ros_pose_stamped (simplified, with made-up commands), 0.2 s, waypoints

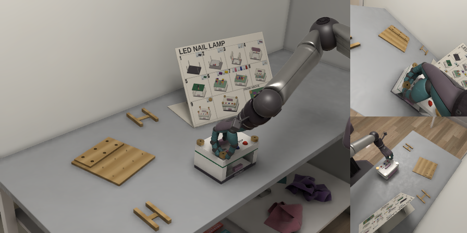R 456 230 109, 0 0 -100, 100 8 0, 17, tips 16 30 124, 24 63 125, 6 63 125, -10 42 56, -22 42 51. Base. Camera -275 1161 891, 62 -61 -49, -69 -73 3
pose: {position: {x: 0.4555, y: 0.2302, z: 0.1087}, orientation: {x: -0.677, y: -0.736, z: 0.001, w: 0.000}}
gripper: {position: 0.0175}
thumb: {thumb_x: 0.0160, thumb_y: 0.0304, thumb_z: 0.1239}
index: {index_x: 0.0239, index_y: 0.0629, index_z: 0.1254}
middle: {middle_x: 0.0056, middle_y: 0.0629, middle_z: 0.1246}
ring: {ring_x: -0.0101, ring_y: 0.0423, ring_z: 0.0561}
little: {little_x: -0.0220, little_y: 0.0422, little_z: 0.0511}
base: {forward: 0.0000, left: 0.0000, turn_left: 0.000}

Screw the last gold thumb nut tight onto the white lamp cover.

pose: {position: {x: 0.4556, y: 0.2303, z: 0.1095}, orientation: {x: -0.679, y: -0.734, z: 0.002, w: -0.001}}
gripper: {position: 0.0027}
thumb: {thumb_x: 0.0169, thumb_y: 0.0414, thumb_z: 0.1209}
index: {index_x: 0.0228, index_y: 0.0564, index_z: 0.1236}
middle: {middle_x: 0.0056, middle_y: 0.0579, middle_z: 0.1236}
ring: {ring_x: -0.0102, ring_y: 0.0424, ring_z: 0.0558}
little: {little_x: -0.0216, little_y: 0.0422, little_z: 0.0512}
base: {forward: 0.0001, left: 0.0000, turn_left: 0.000}
